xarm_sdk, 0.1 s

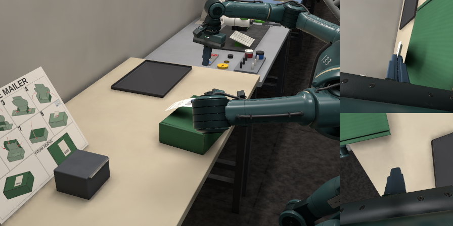R 580 -197 186, 12 2 -99, 99 0 12, 0. L 510 45 134, 92 -36 -17, -19 0 -98, 0. Base. Camera -5 1198 752, 42 -78 -46, -88 -47 -1
right.set_servo_cartesian([580.5, -196.7, 185.8, 173.1, -1.0, 90.2])
right.set_gripper_position(0)
left.set_servo_cartesian([509.6, 45.4, 134.5, -100.0, -3.7, -110.7])
left.set_gripper_position(1)
base.move(0.0, 0.0, 0.0)

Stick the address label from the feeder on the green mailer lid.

right.set_servo_cartesian([580.4, -196.8, 185.2, 173.1, -1.0, 90.2])
left.set_servo_cartesian([479.0, 7.0, 125.5, -100.0, -3.7, -111.4])
base.move(0.0, -0.1, 0.0)
